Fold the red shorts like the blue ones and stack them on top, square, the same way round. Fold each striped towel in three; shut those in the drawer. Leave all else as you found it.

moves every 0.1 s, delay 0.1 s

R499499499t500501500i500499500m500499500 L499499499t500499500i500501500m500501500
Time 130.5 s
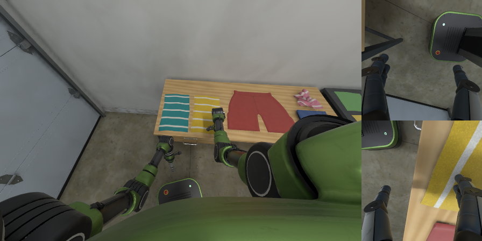C559 R569736354500600500477500597126t500425646i512574647m488574647e555651290 L480745303500600500523500403126t500575645i512426647m488426647e449657244 E487558

R499497500502497501500t500509500i500491500m500491500 L496497505503503498500t500491500i500509500m500509500
R500494502504492504500t500512500i500488500m500488500 L490494515508507496500t500488500i500512500m500512500
R500490503506487505500t500511500i500489500m500489500 L484490524512512494500t500489500i500511500m500511500
R500488503507484506500t500510499i500490499m500490499 L480487527514514493500t500489500i500511500m500511500
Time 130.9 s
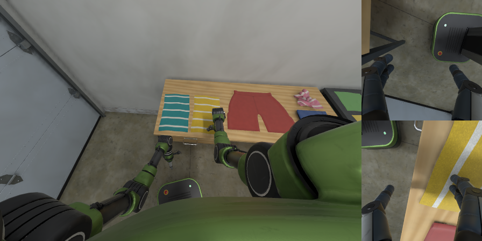C559 R569735354498600502473497596111t500435646i512563647m488563647e555652289 L478744306503600504518504402112t500565646i512436647m488436647e449657244 E487558

R500487502507483506500t500511500i500489500m500489500 L478485527514516494500t500489500i500511500m500511500
R501486501507483505500t500511500i500489500m500489500 L476484526514516495500t500489500i500511500m500511500
R501485499507482505500t500512500i500488500m500488500 L475483524514517496500t500489500i500511500m500511500
R501484498507482504500t500511500i500489500m500489500 L474481522514517497500t500489500i500511500m500511500
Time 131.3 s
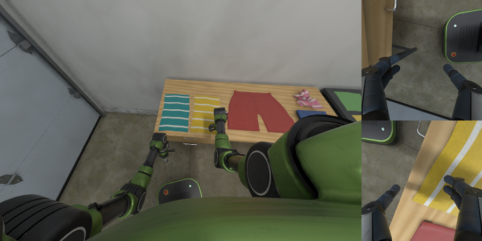C559 R569731356490599509455488589086t500448646i512551647m488551647e555654284 L471739316512597519502519402087t500553646i512449647m488449647e446658242 E487558

R501483497506482503500t500511500i500489500m500489500 L472480519513518498500t500489500i500511500m500511500
R502482496506482503500t500511500i500488500m500488500 L471479517513518499500t500498500i500502500m500502500
R503481494505482502500t500512500i500488500m500488500 L469478515512519500500t500489498i500509499m500509499
R503481493505481502500t500512500i500489500m500489500 L468477512511519502500t500498500i500501500m500501500
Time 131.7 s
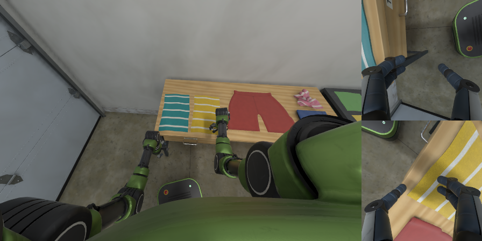C559 R569725355483598513439479576059t500461646i512537647m488537647e554655277 L462733323520593530483533407068t500543646i512458647m488458647e445658238 E487558

R503480492504481501500t500507499i500495499m500495499 L466477508510519503500t500489498i500509499m500509499
R504479491504481500500t500503500i500497500m500497500 L465477505510519504500t500501500i500501500m500501500
R504479489504481499500t500507498i500494499m500494499 L463476502509520505500
R505478488504481499500t500514497i500489498m500489498 L462475499508520506500t500504501i500498500m500498500
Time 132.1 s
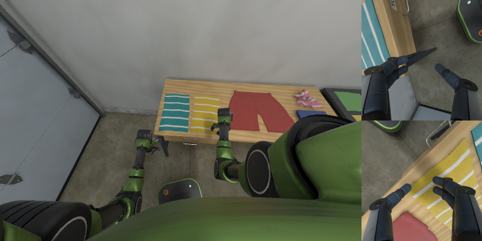C559 R570719353479597513424475560043t500470645i512530646m488530646e554657271 L451725326525590536462543418055t500536645i512464646m488464646e443658235 E487558

R506478486503481498500t500503500i500497500m500497500 L461475495506520507500
R507477485503481498500t500495502i500503501m500503501 L459475492505520508500
R507477484502481497500t500492502i500505501m500505501 L458475488503520509500
R507476483502481496500 L457475485502520510500
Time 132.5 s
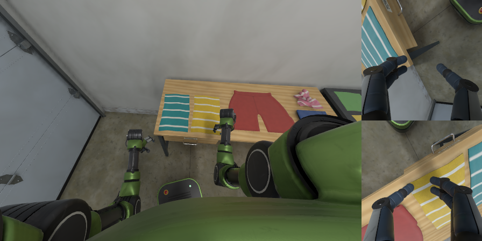C559 R573712349478597512412475541035t500474645i512526646m488526646e553658265 L438717325527589536441545433060t500539646i512462646m488462646e443659231 E487558

R508475482501482495500 L457474481500519511500
R509475481501482495500 L456474477498519512500
R510474480500482494500 L456473473497518513500
R510474478500482494500 L455473470495518513500
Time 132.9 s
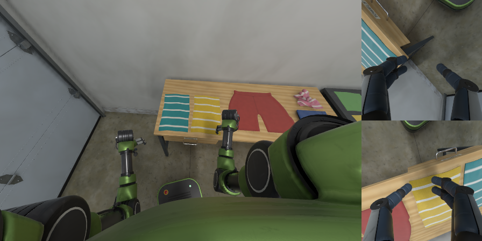C559 R575704343481598509405479521040t500471646i512528646m488528646e552659259 L424709318523593530423536448060t500539646i512462646m488462646e444659227 E487558

R511473478499482493500 L456472466494517513500
R511472477499482492500 L456472463492516513500
R512471476499482492500 L458471460490515513500
R513471475498483491500 L459471457489514513500
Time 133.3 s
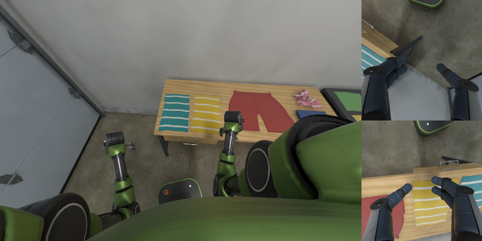C559 R579695336487599505401487501040t500471646i512528646m488528646e551659252 L409699307515597520410521463060t500539646i512462646m488462646e445659223 E487558

R513470474497483491500 L462470455487512512500
R513469473497484490500 L464470454487511512500
R511475478497487492500 L472476462489508509500
R507485486 L484485476493505506500
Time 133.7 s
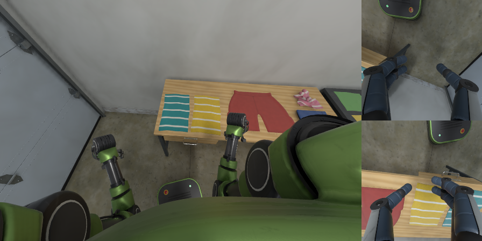C559 R584685328497600501402497482040t500471646i512528646m488528646e549658246 L396690292503600505403504474060t500539646i512462646m488462646e447658220 E487558

hold
R501498498500499499500 L498498497498501501500
hold
hold
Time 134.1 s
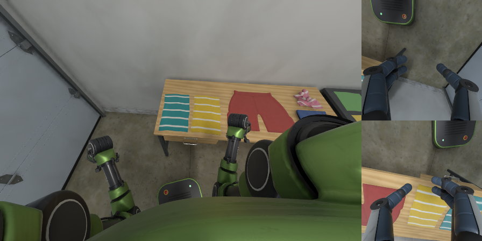C559 R585682326500600500403500477040t500471646i512528646m488528646e548658244 L393687288500600500403500477060t500539646i512462646m488462646e448658219 E487558

hold
hold
hold
L501499498
R501499498
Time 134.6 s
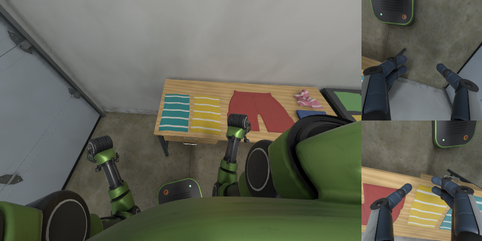C559 R585682326500600500403500477040t500471646i512528646m488528646e549658244 L393687288500600500403500477060t500539646i512462646m488462646e448658220 E487558

hold
hold
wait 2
B501497499
B502492498
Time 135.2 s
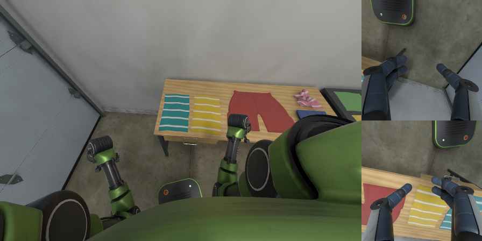C559 R585682325500600500403500477040t500471646i512528646m488528646e548658244 L393687288500600500403500477060t500539646i512462646m488462646e448658219 E487558

B503486497
R502501500 B504480496
B505474494
B506469493
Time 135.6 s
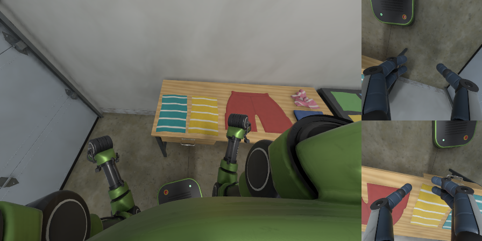C559 R586682325500600500403500477040t500471646i512528646m488528646e548658243 L394688288500600500403500477060t500539646i512462646m488462646e448658219 E487558

B507465492
B509460491
B509455490
B510451489
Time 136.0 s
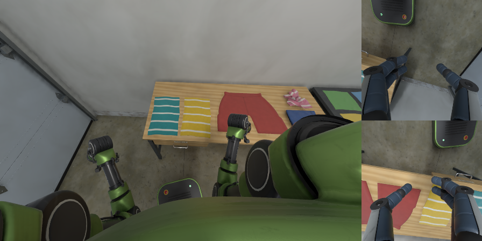C559 R585682325500600500403500477040t500471646i512528646m488528646e547658243 L394687288500600500403500477060t500539646i512462646m488462646e446658219 E487558

B511447488
B512443487
B512439486
B512437486
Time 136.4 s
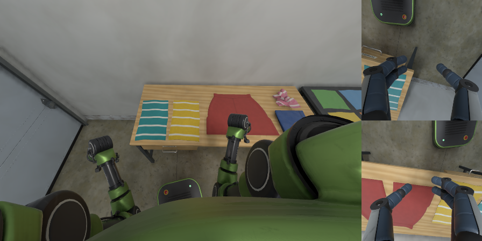C559 R585682325500600500403500477040t500471646i512528646m488528646e546658242 L394687288500600500403500477060t500539646i512462646m488462646e445658218 E487558

B513434485
B514432485
B514430484
B514429484
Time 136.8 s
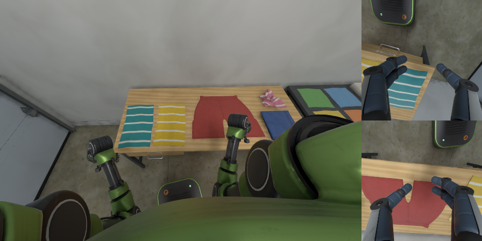C559 R585682325500600500403500477040t500471646i512528646m488528646e545658242 L394687288500600500403500477060t500539646i512462646m488462646e445658218 E487558

B514428484
B514428484
B514428484
B515429484
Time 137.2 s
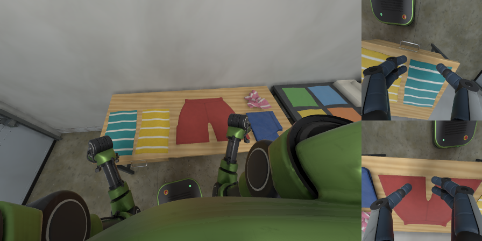C559 R585682325500600500403500477040t500471646i512528646m488528646e545658242 L393687288500600500403500477060t500539646i512462646m488462646e444658217 E487558

B515430484
B514431484
B513432485
B513434485
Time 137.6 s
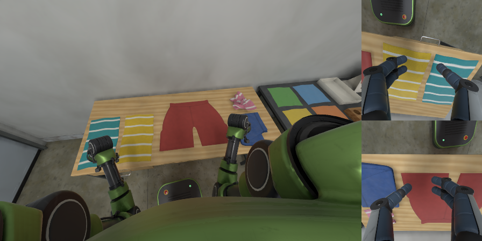C559 R585682325500600500403500477040t500471646i512528646m488528646e545658242 L393687288500600500403500477060t500539646i512462646m488462646e445658217 E487558

B512437486
B512441486
B511444487
B511448488
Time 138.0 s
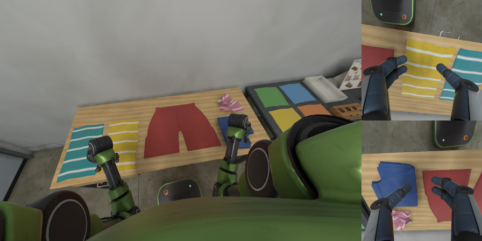C559 R585682325500600500403500477040t500471646i512528646m488528646e545658242 L393687288500600500403500477060t500539646i512462646m488462646e444658217 E487558

B510452490
B509456490
B508461491
B507466492
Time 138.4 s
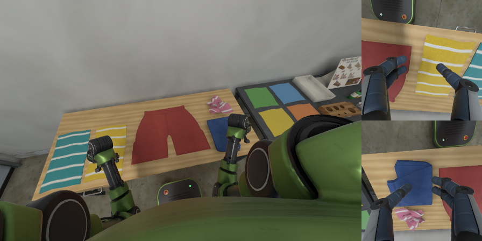C559 R585682325500600500403500477040t500471646i512528646m488528646e546658242 L393687288500600500403500477060t500539646i512462646m488462646e446658218 E487558

B506471494
B505476495
B504482496
B503488497
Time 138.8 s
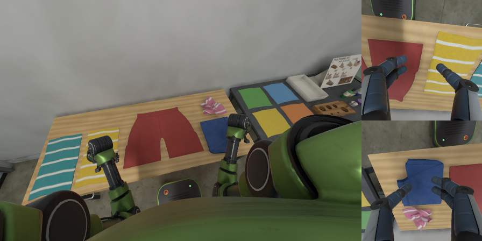C559 R585682325500600500403500477040t500471646i512528646m488528646e547658243 L393687288500600500403500477060t500539646i512462646m488462646e446658218 E487558

B501493498
hold
hold
hold
